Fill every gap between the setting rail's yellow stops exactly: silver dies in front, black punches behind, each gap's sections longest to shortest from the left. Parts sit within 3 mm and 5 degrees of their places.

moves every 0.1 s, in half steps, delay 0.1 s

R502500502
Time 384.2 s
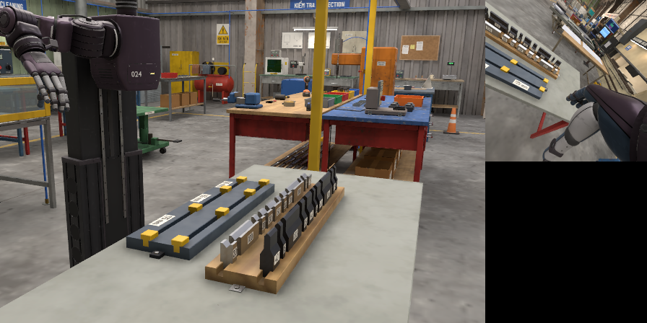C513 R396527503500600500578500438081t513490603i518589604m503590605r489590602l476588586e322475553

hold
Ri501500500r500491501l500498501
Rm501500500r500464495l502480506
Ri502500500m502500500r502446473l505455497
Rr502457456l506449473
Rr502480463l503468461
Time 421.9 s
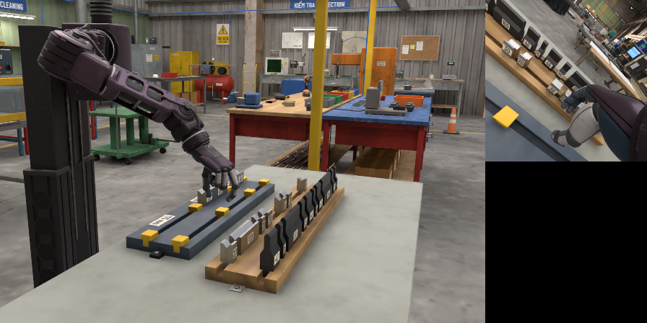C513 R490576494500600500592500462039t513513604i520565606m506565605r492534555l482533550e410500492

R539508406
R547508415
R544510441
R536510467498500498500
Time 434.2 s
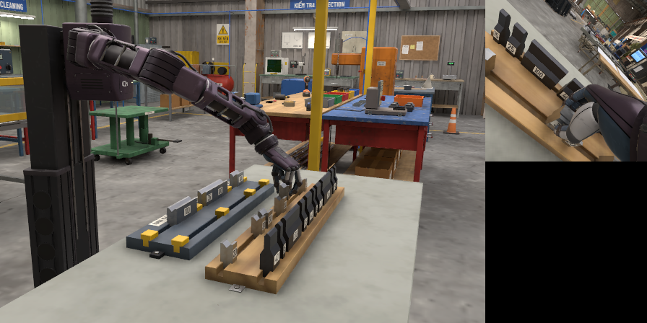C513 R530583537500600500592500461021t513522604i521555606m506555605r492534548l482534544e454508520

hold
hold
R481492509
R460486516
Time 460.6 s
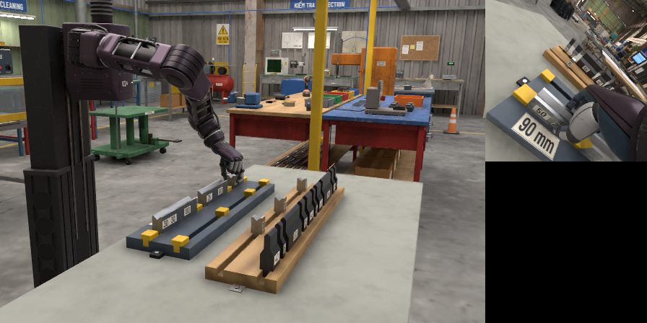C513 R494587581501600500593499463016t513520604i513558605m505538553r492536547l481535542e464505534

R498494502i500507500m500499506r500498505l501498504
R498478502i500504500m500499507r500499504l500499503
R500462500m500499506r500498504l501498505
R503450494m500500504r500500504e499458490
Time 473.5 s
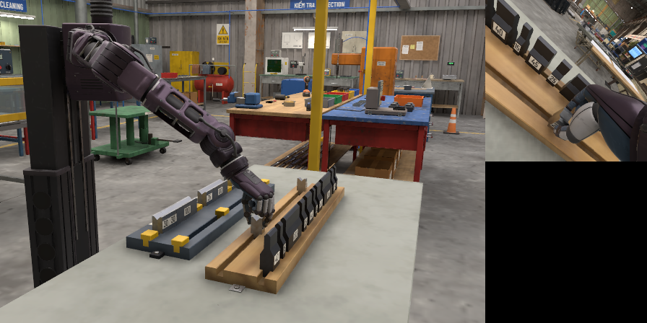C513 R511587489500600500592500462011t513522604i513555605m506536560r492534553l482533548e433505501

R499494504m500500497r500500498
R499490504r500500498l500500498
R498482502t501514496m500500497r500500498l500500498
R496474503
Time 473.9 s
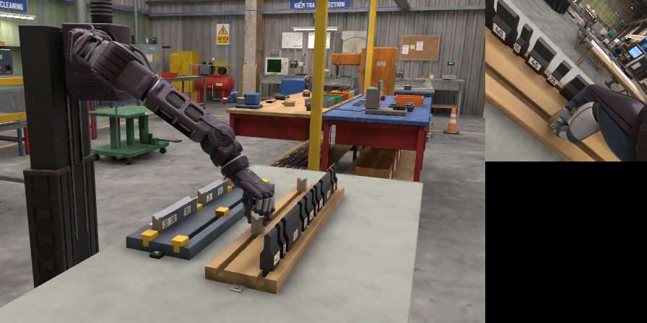C513 R511586490499600500592500462012t513522604i513555605m506536556r492534551l482533546e433505501

R496472503i502484495m500500497r500500498l500501498
R496474503
R499484504
Rm500501499r500501498l500501499
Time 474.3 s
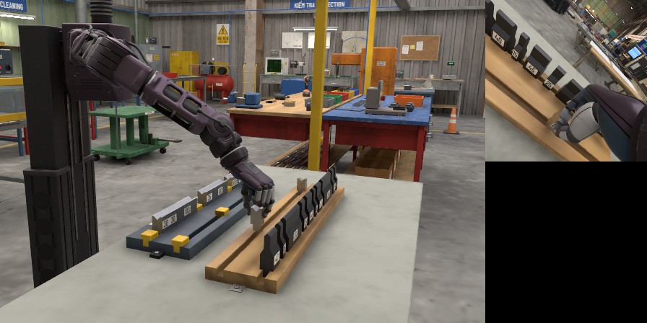C513 R510581490500600500592500461012t513521604i513555605m506536553r492534549l482534544e431502500

hold
hold
R485488508
R468478517
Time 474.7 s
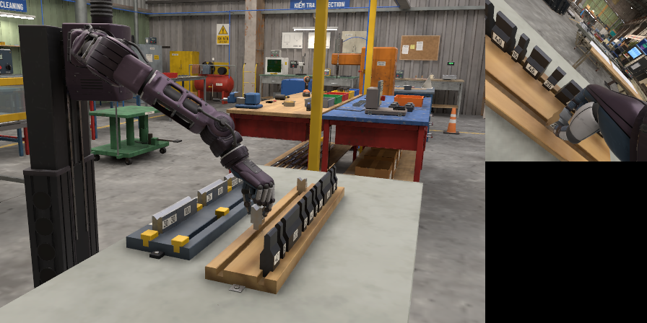C513 R510581490500600500592500462012t513521604i513555605m506537553r492535547l481535543e430502499

R448470535t502515496m500501500r500501499
R437468553
R435474570
R437482581500500502500
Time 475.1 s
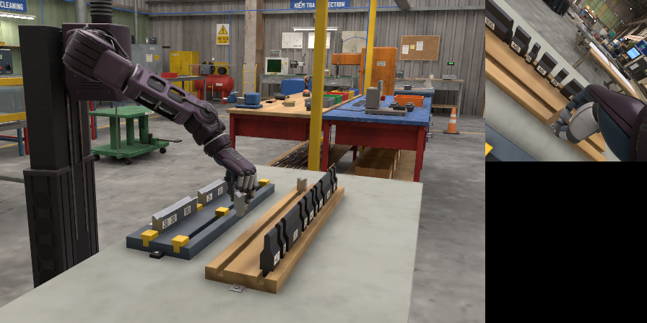C513 R497575500500600499592500461013t514521604i513554605m506538553r492536547l481535543e418499494

R442492589e477496493
R444500591
R446504588
R443508581
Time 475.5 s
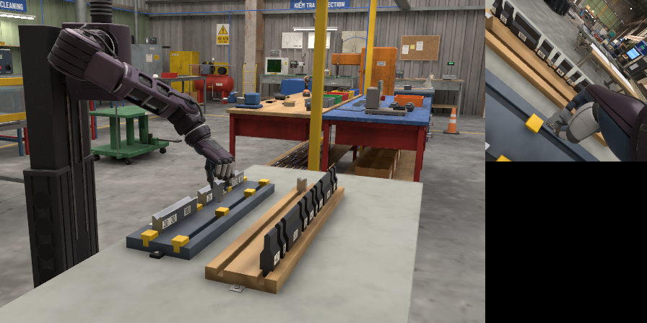C513 R485574519500600499592500461013t514521604i513554605m506538553r492536547l481535543e414500493

R447510566
R455512551
R465510537
R475506524
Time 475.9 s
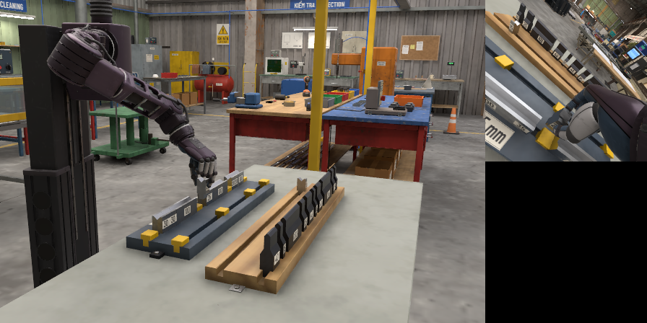C513 R476577530500600500592500461013t514521604i513554605m506538553r492536547l481535543e414502493

R488504514
hold
hold
hold
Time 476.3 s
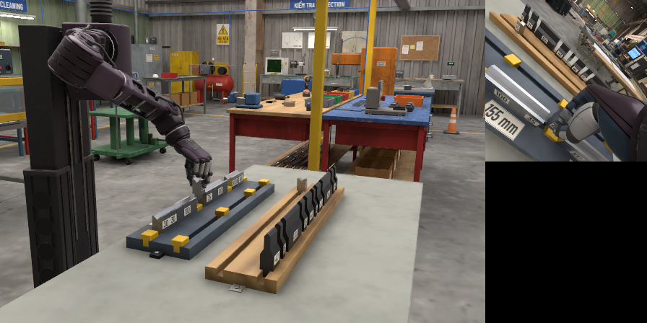C513 R474577531500600500592500461013t514521604i513554605m506538553r492536547l481535543e414503493

hold
R498498502
R499498504
R501502508502498500500
R501504510
R501504508500498498500
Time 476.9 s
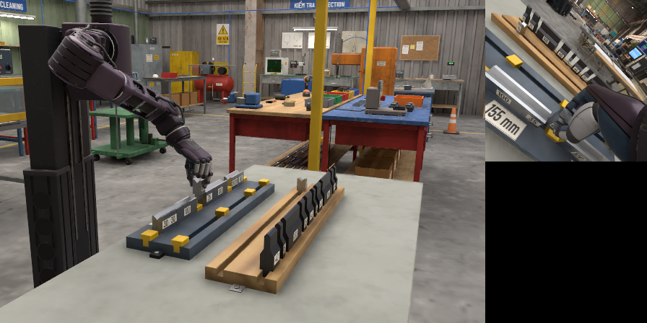C513 R474578532500600501593501462013t514521604i513554605m506538553r492536547l481535543e415503494

R501504506
R501506504500500500500
R500506502
R500508502
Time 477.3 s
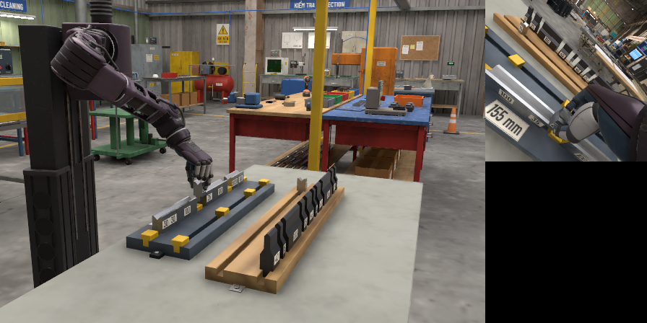C513 R475580533500600501593500462013t514521604i513554605m506538553r492536547l481535543e415504494

R500508502
R498508502
R498508502
R498510502
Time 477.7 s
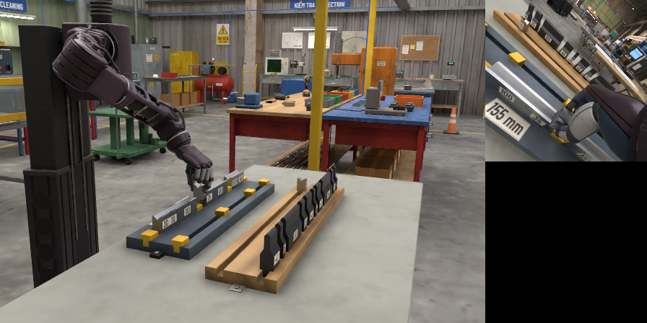C513 R475582533500600501593500463013t514521604i513554605m506538553r492536547l481535543e416505494

R500510502e506498501
R500508502
R500508502
R498510502
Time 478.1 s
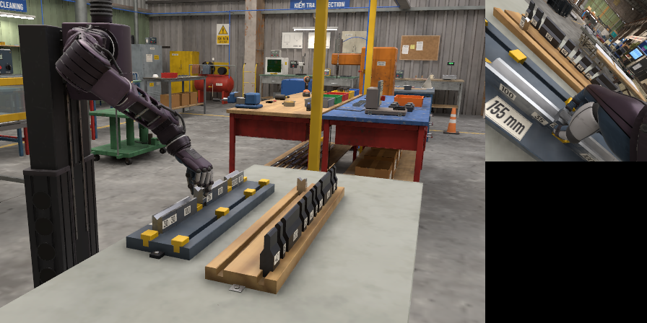C513 R475584533500600501593500463013t514521604i513554605m506538553r492536547l481535543e418505495

R498510502
R498508502
R498508502
R498506502
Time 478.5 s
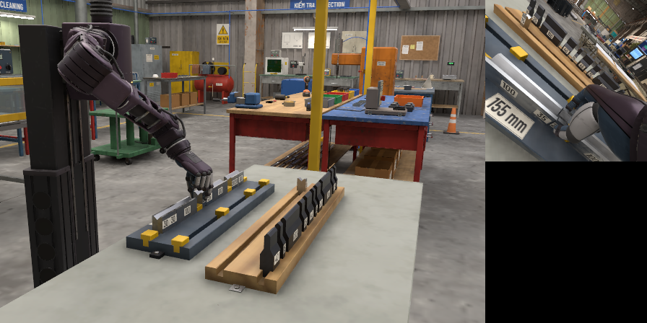C513 R475587533500600501593500463013t514521604i513554605m506538553r492536547l481535543e418506495

R498504502
hold
hold
Rt500511497i502488497
R498498500t500504499i500496499
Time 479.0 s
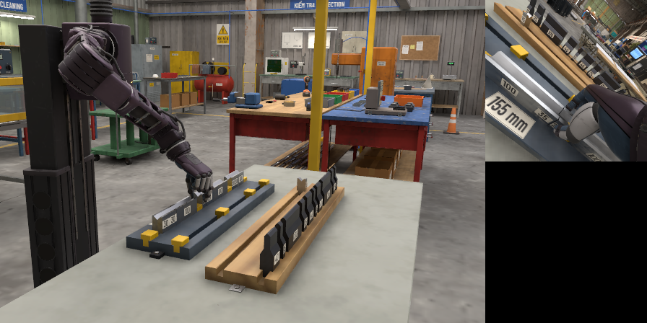C513 R475587533500600501593500463012t514521604i513555605m506538553r492536547l481535543e418507495

Rt500499500i500501500
Rt500496500i500503500
Rt500495500i500504500
R500494500t499492500i500509499m500499504r500500503l500499503
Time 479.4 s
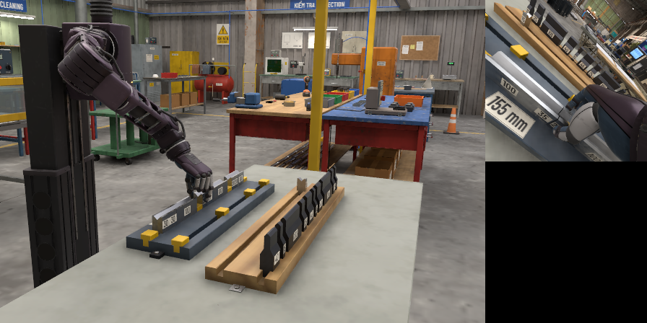C513 R474587533500600501593500463018t514518604i513558606m506538553r492536547l481535543e418506495

R500478502t499496500i500507499m500498506r500499503
R501462504i500504500m500498506r500498506l501498504
R505454507m499500505r500500504l500500502
R516450514m499500504r500500503l500500501
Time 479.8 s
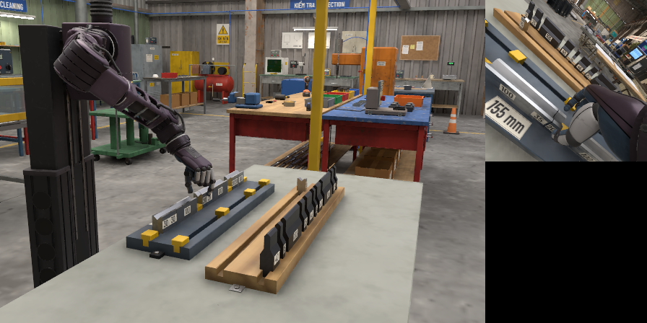C513 R475580533500600501593500462024t513514604i513565605m506536559r492534552l482533547e416504494

R541462531r500500502l500500501
R565476547r500499503l501499503e574492526
R581490559e594494539
R587498563l500500501
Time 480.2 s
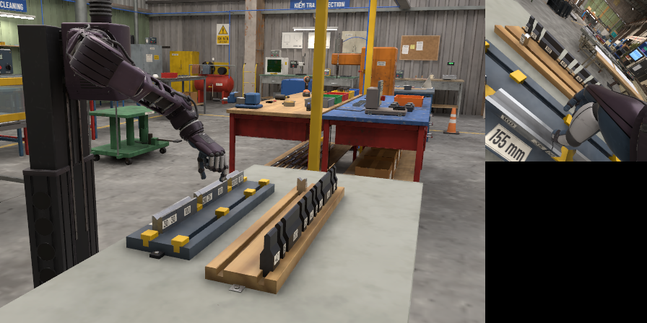C513 R487575541500600501593500463024t513514604i513565605m505536562r492534555l482533550e430502499

R587502563
R583502563
R583502563
R583502563l501500501
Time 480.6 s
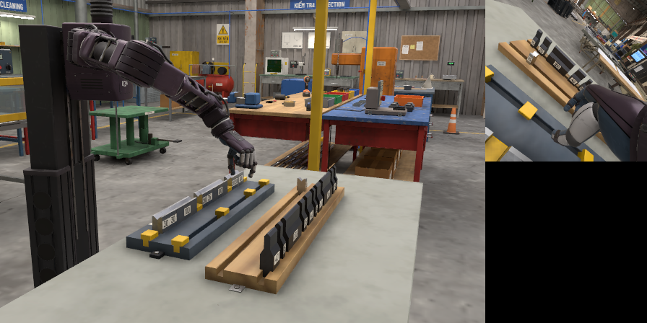C513 R506575555500600501593500462024t513514604i513565605m505536562r492534556l482533549e448504512

R583504563498502500500e567504576
R583504561
R585502561
R587504557
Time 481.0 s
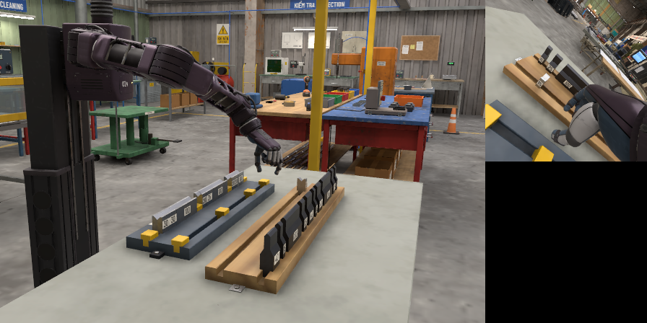C513 R525576568499600500592501461024t513514604i513565605m505536562r492534556l483533550e461506529

R589506548
R586510537
R567512519
R547510502
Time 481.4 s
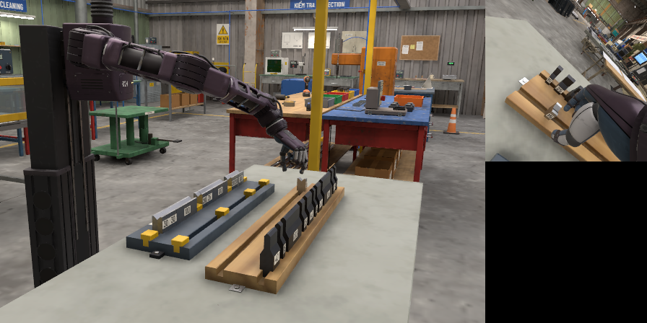C513 R543578576498600500592501461024t513514604i513565605m505536562r492534556l483533550e468511548

R523506495
Re501498508
hold
R498498500500500498500
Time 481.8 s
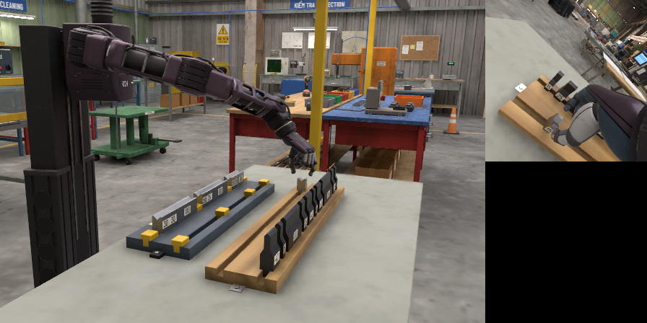C513 R546579575499600500592500462024t513514604i513565605m505536562r492534556l483533550e469512551

hold
R498502502
R498512500
R498522500t500505500i500495500
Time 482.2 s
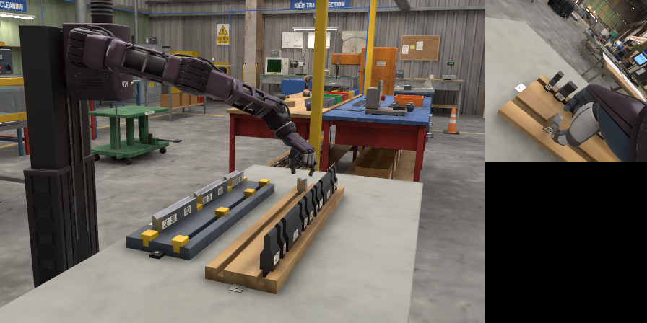C513 R546580575500600500592500462024t513514604i513565605m505536562r492534556l483533550e469513552

R498528502
R498530502i500494500
R498524502t500504500i500494500
R498514502i500494500
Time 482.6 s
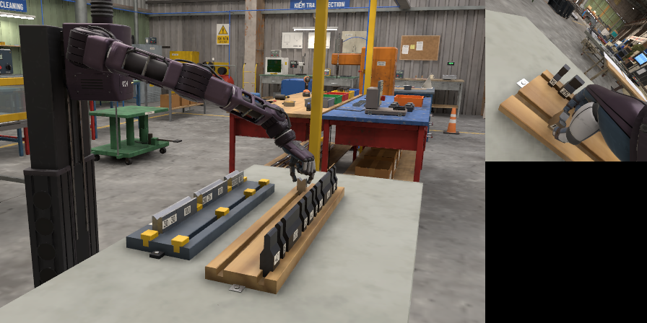C513 R546586575500600500592500462016t513519604i513559606m505536562r492534556l483533550e468517554

R498506502t500503500i500494500
Rt500504500i500500499
Rt500501500i500496499
Rt500506499i501491498m500500499r500500499l500500499
Rt501511497i502485496m500500497r500500497l500500498
Rt501514496i502482495
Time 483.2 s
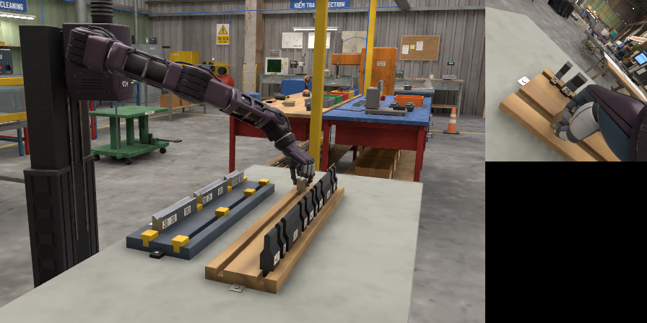C513 R546587574500600500592500462011t513522604i513556605m505536560r492534554l482533549e468517555

R496498503i502483495m500500497l500500498
R496494503t501514496m500500497r500500498l500500498
R498490502r500500498
R498480502m500500497r500500498l501500498
R496474503
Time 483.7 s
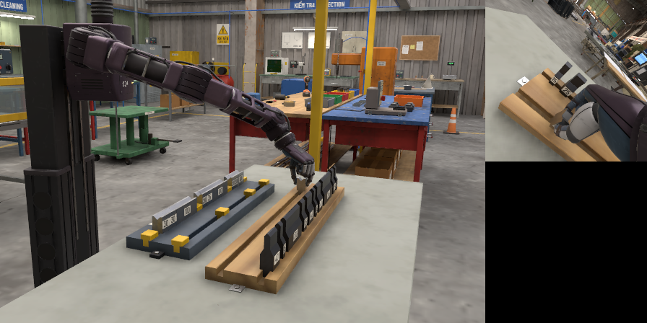C513 R546586575500600500592500462011t513522604i512555606m505536557r492533552l482533547e468516554

R496472503m500500498r500500498l500500498
R498476502
R498484502m500501498r500500498l500500498
R498494502
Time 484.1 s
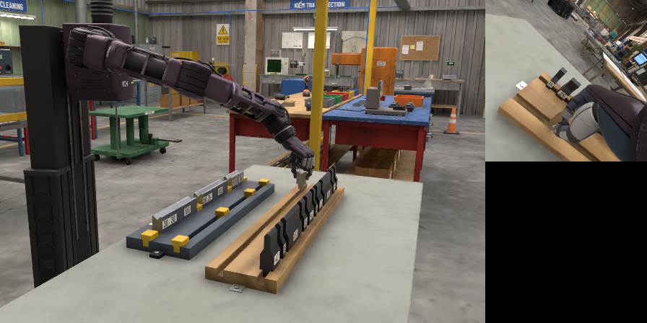C513 R546581575500600500592500462011t513522604i512555606m505536555r492533550l482533545e468514552

hold
Rm500501499r500501499l500501499
R498494500
R494480497
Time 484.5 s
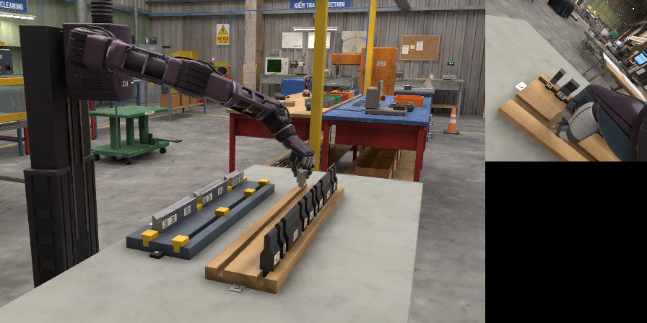C513 R546581575500600500592500462012t513521604i512555606m505538553r492534548l482534543e468514552

R488466489e500472472
R471458468r499501499l500501500e489462439
R456456444e480460416
R443468427
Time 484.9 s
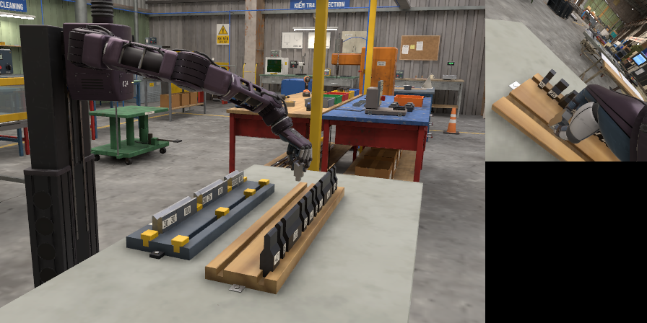C513 R541573567500600500592500462012t513521604i512555606m505538552r492535547l482535543e466506539

R436480420
R434490418
R434494418
R434496418e437486422
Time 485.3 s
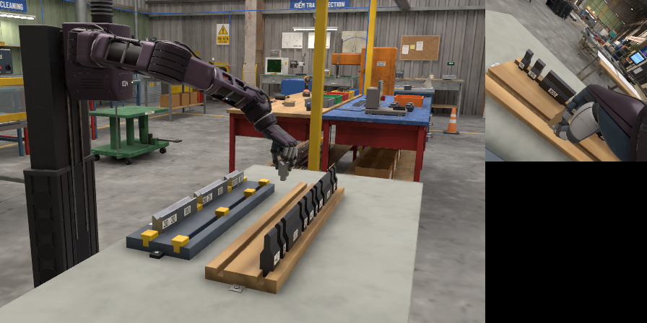C513 R525571547500600500592500462012t513521604i512555606m505538552r491535547l482535543e455503519

R434496416e434486428
R434498416e428490433
R434498418e423490438
R434498418e424490446
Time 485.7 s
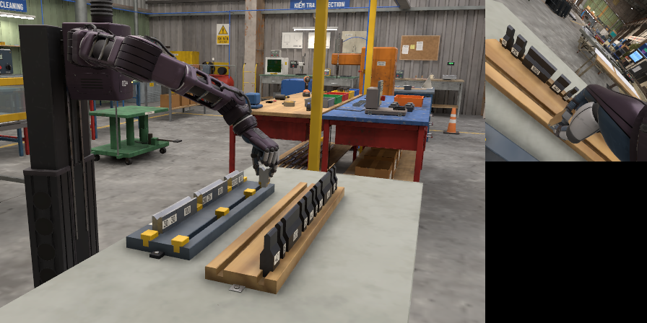C513 R513571531500600500592500462012t513521604i512555606m505538552r491535547l482535543e439500505

R434498418e418492451
R436496418e415496457
R434496416e414494463
R434498418e415492469
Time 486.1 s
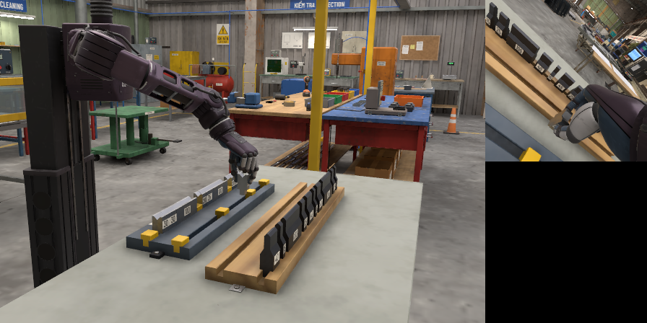C513 R499570513500600500592500462012t513521604i512555606m505538552r491535547l482535543e421499495

R434498420
R436498418
R436498416
R434498418
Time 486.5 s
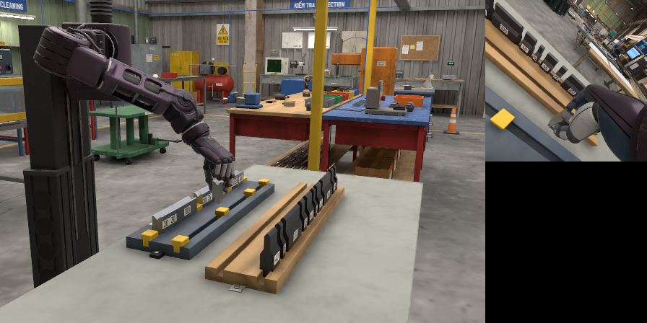C513 R485570495500600500592500462012t513521604i512555606m505538552r491535547l482535543e403498491

R430500421
R427502427
R425506438
R428510462
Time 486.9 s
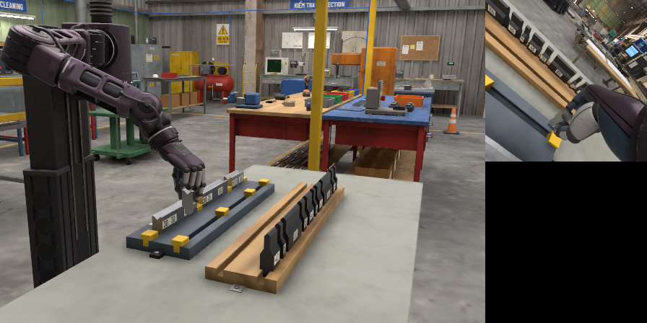C513 R467572478500600500592500462012t513521604i512555606m505538552r491535547l482535543e388498491

R434516489
R444518518
R454520535500500500500e459508510
R468516535
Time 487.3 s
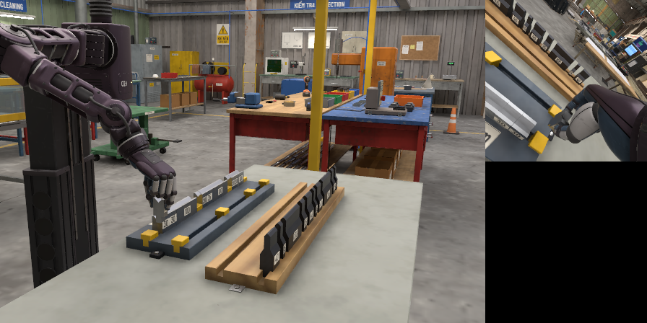C513 R457575480500600500592500462012t513521604i512555606m505538552r491535547l482535543e377498493

R480512527
R490506516500500500500
hold
hold
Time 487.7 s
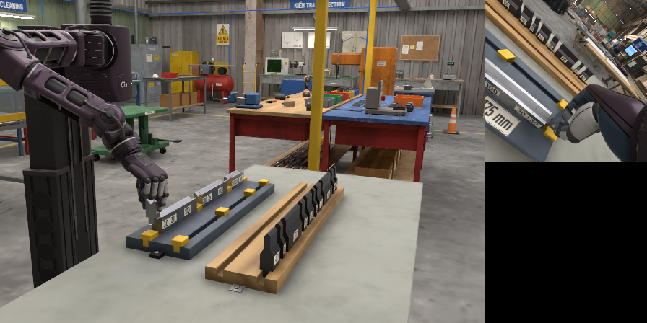C513 R454577484500600500592500462012t513521604i512555606m505538552r491535547l482535543e375498493

hold
hold
hold
R502500502
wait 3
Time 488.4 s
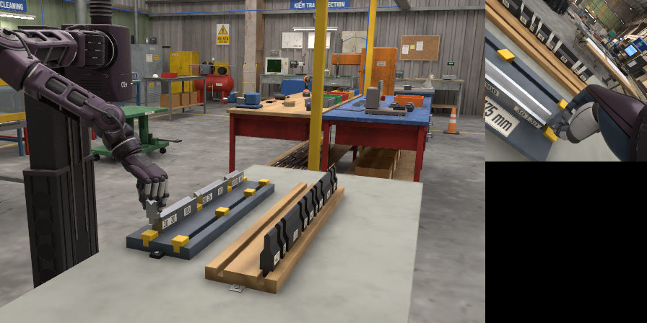C513 R454577483500600500592500462012t513521604i512555606m505538552r491535547l482535543e375498493

R503500506
R503504508
R503506510t500515496r500501500
R503506510
R501506508
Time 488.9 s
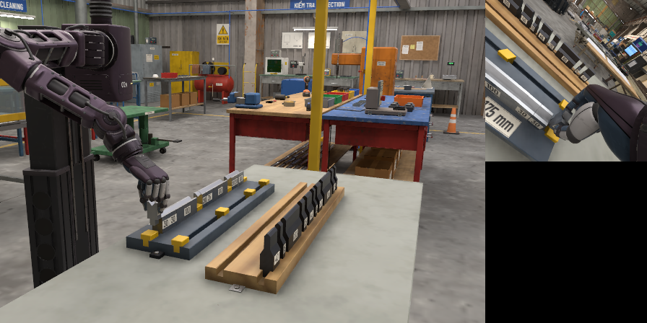C513 R455579485500600500592500462012t512521604i512555606m505538552r491535547l482535543e376499493

R501506506
R501506504
R500508502
R500508502
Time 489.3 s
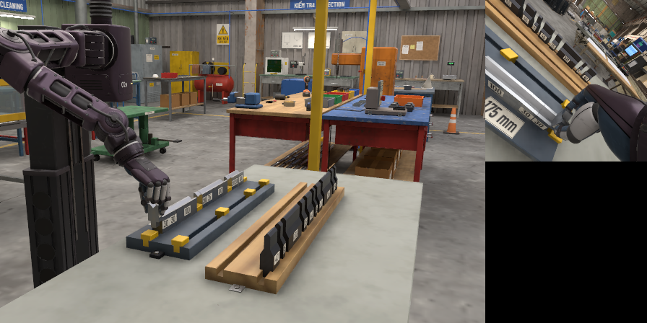C513 R455580485500600500592500462012t512522604i512555606m505538552r491536547l482535543e377499493

R500508502
R500510502e510498499
R500510502e514494496
R500498500e498500500
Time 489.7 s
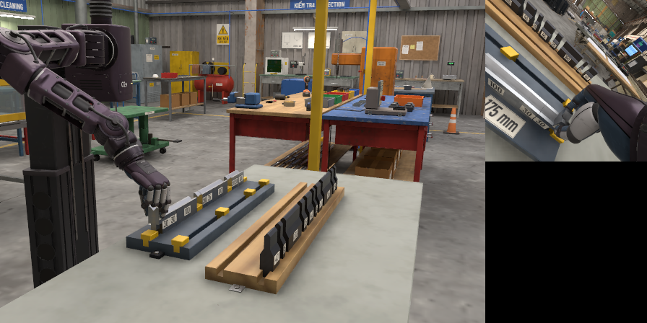C513 R455582485501600500592499462012t512522604i512555606m505538552r491536547l482535543e379498492

hold
hold
hold
hold
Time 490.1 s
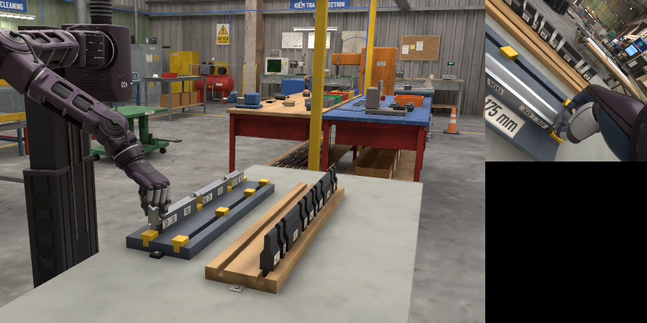C513 R455581485500600500592500462012t512521604i512555606m505538552r491536547l482535543e378499493

hold
R500496502
R500492502
R500488502t502515495
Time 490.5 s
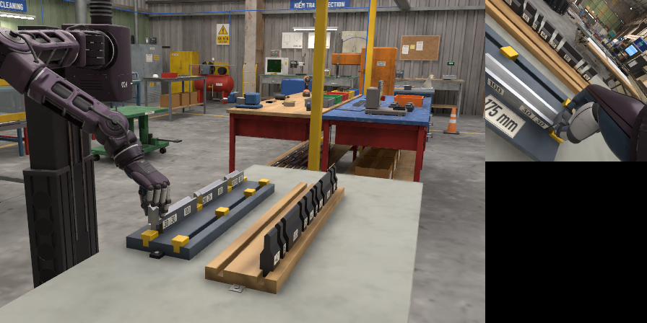C513 R455581485500600500592500462012t512521604i512555606m505538552r491536547l482535543e377499493

R500488502
hold
hold
hold
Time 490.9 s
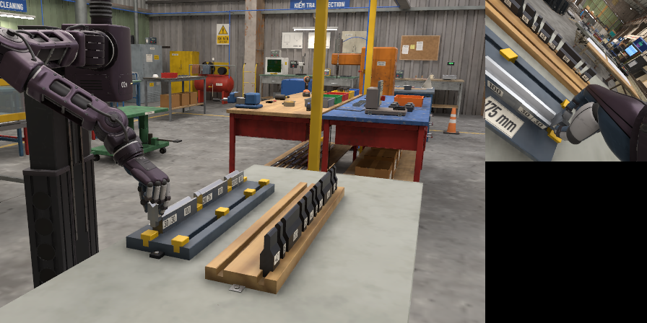C513 R455579485500600500592500462012t512521604i512555606m505538552r491536547l482535543e377499493

R500500502502502498500
R500500500503504495500
R500500502
R501500504500502498500
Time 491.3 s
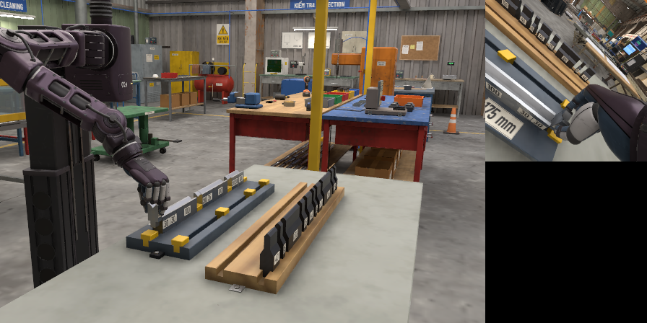C513 R455580485502600502592499460012t512521604i512555606m505538552r491536547l482535543e376499493

R503500506
R503502506
R501506504
R500508502
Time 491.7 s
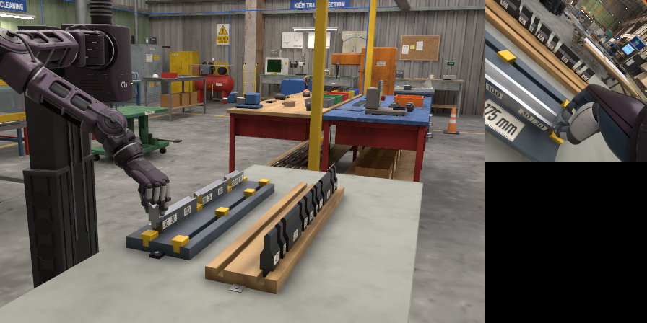C513 R455581485503600501592498460012t512521604i512555606m505538552r491536547l482535543e377499493

R500508502
R500508502
R500510502
R500510502
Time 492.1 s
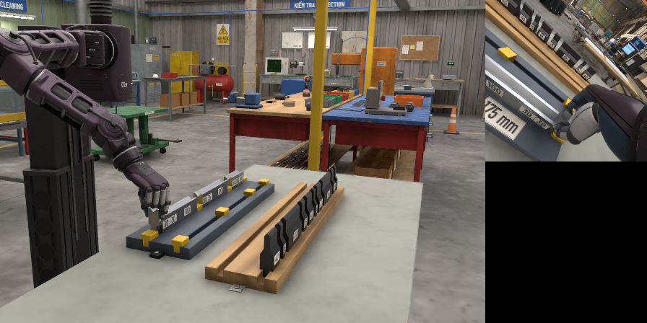C513 R455583485503600501592498460012t512521604i512555606m505538552r491536547l482535543e378500493

R502510502
R500510502e514496496
R500508502e514494496
R501510504e512496498
